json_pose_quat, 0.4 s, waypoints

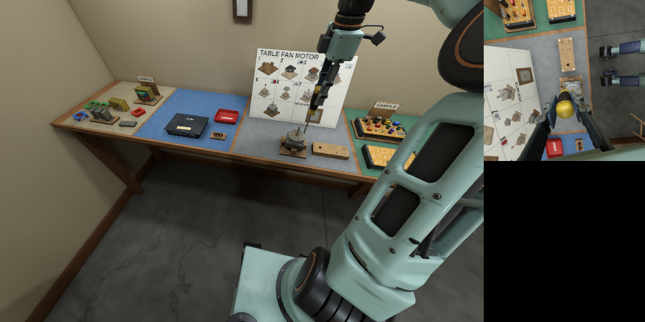R 553 14 233, 2 -1 -100, -99 -14 -2, 31. Base. Camera -6 152 522, 61 14 -78, 22 -98 0
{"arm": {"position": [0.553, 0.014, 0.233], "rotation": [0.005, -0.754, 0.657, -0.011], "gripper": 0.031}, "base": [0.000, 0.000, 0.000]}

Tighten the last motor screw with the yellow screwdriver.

{"arm": {"position": [0.553, 0.014, 0.230], "rotation": [0.004, -0.392, 0.920, -0.011], "gripper": 0.000}}
